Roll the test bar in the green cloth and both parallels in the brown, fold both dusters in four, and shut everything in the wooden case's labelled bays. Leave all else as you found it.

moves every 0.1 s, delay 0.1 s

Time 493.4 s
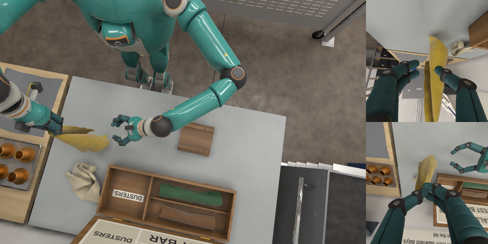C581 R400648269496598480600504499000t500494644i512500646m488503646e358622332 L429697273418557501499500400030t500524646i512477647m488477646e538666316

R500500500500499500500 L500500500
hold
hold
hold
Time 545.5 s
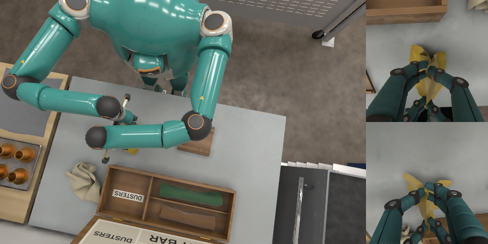C581 R437711286500600500596500472000t500489644i512504647m488503646e364657304 L430710263500600500404500528000t500510644i512495646m488496646e504649271

R499469500500498500500 L501468499500498500500
R499473501500497501500 L501471499500497500500
R499478500500496501500 L501477499500496500500
R499484500501492500500 L502484499500492500500
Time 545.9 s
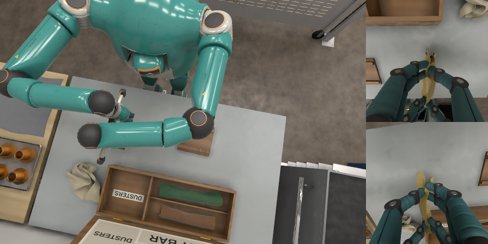C581 R437699286500600500597500475000t500489644i512504647m488503646e364649304 L430698263500600500403500525000t500510644i512495646m488496646e505642272

R498488499501489500500 L503488498500489500500
R498491499500487500500 L504490498500487500500
R498492498500487500500 L506491498500486500500t500476487
R497493497500487500500 L508493498500486500500
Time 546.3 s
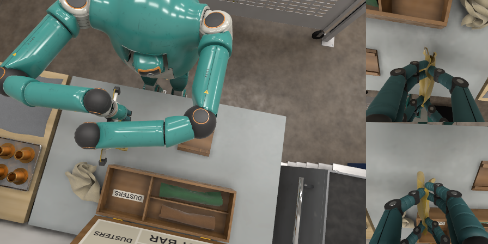C581 R436693285500600500600500492000t500489644i512504647m488503646e364647304 L432693262500600500400500508000t500510644i512495646m488496646e506639272

R497493496500486500500 L508493497501487500500
R497494496500486500500 L509494497501487500500
R497494496500487500500e499495501 L510494497500486500500
R497495495500487500500 L511495497500486500500
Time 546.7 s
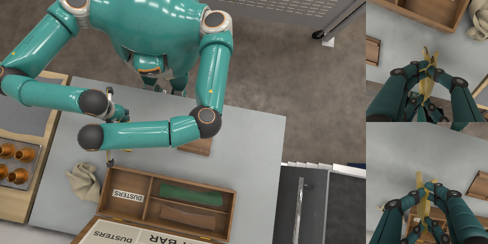C581 R435691284500600500599500512000t500489644i512504647m488503646e364646305 L436690261500600500401500488000t500509644i512495646m488496646e509637272

R497495495500487500500 L511495496500487500500
R497496494500486500500 L511496496500487500500
R497496494500487500500 L510496496500487500500
R497497493500487500500 L510497496500486500500
